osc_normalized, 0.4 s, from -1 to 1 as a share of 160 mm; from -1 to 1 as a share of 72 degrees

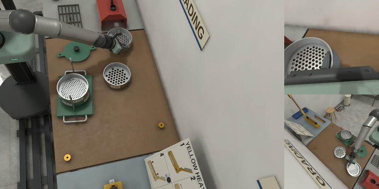R 160 732 56, -20 75 -63, 97 26 0, 7. Base. Camera 1002 479 1149, -42 22 -88, 23 96 13

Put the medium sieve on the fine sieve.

[0.001, -0.004, 0.237, 0.000, 0.000, 0.000, 1.00, 0.000, 0.000, 0.000]
